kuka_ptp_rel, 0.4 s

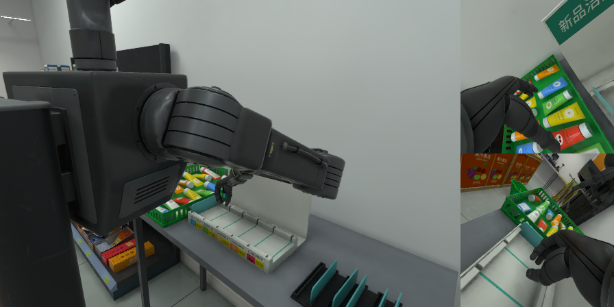R joints 63 26 -87 89 80 -44 -24, 489 27 106, 2 3 -100, 17 99 3, 14, tips 12 26 105, 20 52 105, 5 53 106, -8 33 53, -18 33 48. L joints 75 57 -85 110 48 -67 61, 548 225 212, -2 1 -100, -100 0 2, 81, tips 13 11 103, 20 -89 104, 5 -89 105, -9 -33 56, -18 -32 50. Torso joints 828. Base. Camera -206 -424 535, 82 50 -28, 53 -85 1

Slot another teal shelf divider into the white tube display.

R: PTP_REL {A1 -2.02, A2 15.98, A3 0.59, A4 10.27, A5 4.38, A6 1.13, A7 -7.13}
R: GRIP(14.5)
R: SET_ring({ring_x 0.0, ring_y -0.1, ring_z 1.1})
R: SET_little({little_x -0.1, little_y 0.2, little_z 1.4})
L: PTP_REL {A1 0.08, A2 -0.04, A3 0.03, A4 -0.05, A5 0.10, A6 -0.07, A7 -0.06}
